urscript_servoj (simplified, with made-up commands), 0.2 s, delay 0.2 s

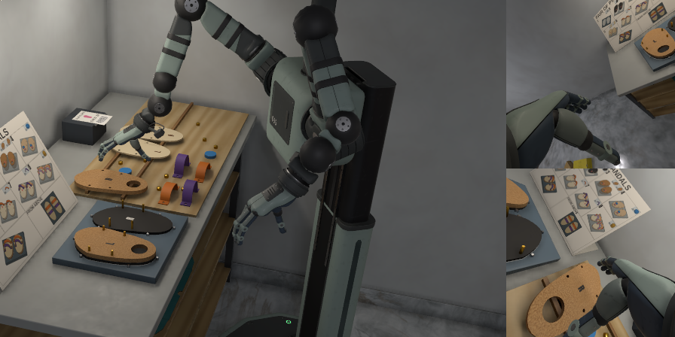R joints 132 18 0 121 6 28 -6, 489 -268 106, 1 4 -100, 99 -17 1, 81, tips 13 -29 91, 18 108 92, 3 108 92, -10 109 89. L joints 159 2 -75 134 -57 -13 -44, 327 416 296, -1 -1 -100, -100 -1 1, 81, tips 13 10 103, 18 -89 104, 3 -90 105, -11 -90 102. Torso joints 764. Base. Camera 765 1451 1051, -32 -82 -48, -94 32 9
right: servoj([2.2969, 0.3092, 0.0047, 2.1050, 0.1072, 0.4838, -0.0995])
right: rq_move(0)
right: set_thumb([0.013, -0.029, 0.091])
right: set_index([0.018, 0.108, 0.092])
right: set_middle([0.003, 0.108, 0.092])
right: set_ring([-0.010, 0.109, 0.089])
left: servoj([2.7718, 0.0268, -1.3090, 2.3369, -0.9913, -0.2253, -0.7692])
left: rq_move(0)
left: set_thumb([0.013, 0.010, 0.103])
left: set_index([0.018, -0.089, 0.104])
left: set_middle([0.003, -0.090, 0.105])
left: set_ring([-0.011, -0.090, 0.102])
set_torso([0.764])
set_base([0.000, 0.000, 0.0000])

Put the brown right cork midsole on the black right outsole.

right: servoj([2.2395, 0.4731, -0.1299, 1.8958, -0.3336, 0.1540, -0.8036])
right: set_index([0.018, 0.107, 0.092])
right: set_ring([-0.010, 0.108, 0.090])
left: servoj([2.7712, 0.0261, -1.3084, 2.3369, -0.9910, -0.2245, -0.7687])
